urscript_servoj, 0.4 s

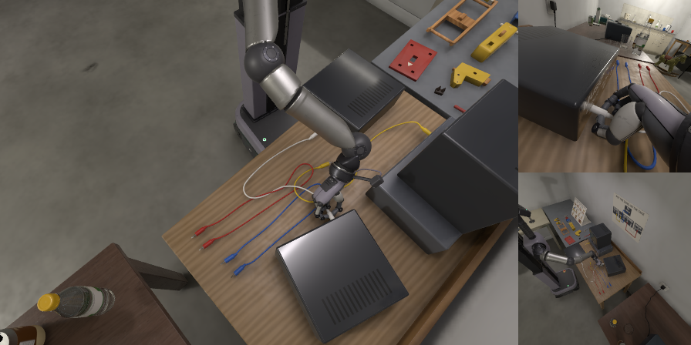R joints 72 37 80 64 35 77 -19, 629 -318 803, 56 -12 -82, -21 -98 0, 4, tips 14 26 90, 15 48 92, 5 38 53, -9 37 47. Torso joints 776. Base. Camera 697 -574 1560, -34 21 -92, 55 83 -2
servoj([1.2523, 0.6408, 1.3895, 1.1155, 0.6073, 1.3401, -0.3231])
rq_move(243)
set_thumb([0.014, 0.026, 0.090])
set_index([0.015, 0.048, 0.092])
set_middle([0.005, 0.038, 0.053])
set_ring([-0.009, 0.037, 0.047])
set_torso([0.776])
set_base([0.000, 0.000, 0.0000])

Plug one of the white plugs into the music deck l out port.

servoj([1.2851, 0.7589, 1.3988, 1.3378, 0.5771, 1.4156, -0.2984])
rq_move(212)
set_thumb([0.015, 0.021, 0.090])
set_index([0.014, 0.057, 0.091])
set_middle([0.005, 0.037, 0.058])
set_ring([-0.009, 0.036, 0.051])
